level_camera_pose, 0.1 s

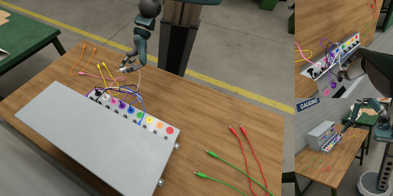R -98 414 419, -82 50 -28, 55 53 -64, 1, tips 15 35 125, 16 58 126, 7 45 63. Camera 1447, -1 83 55, 100 1 0
R476603355418550472555553436001t500500500i500500500m500500500

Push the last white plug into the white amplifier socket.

R477604342421550465561560448000t502514496i502486495
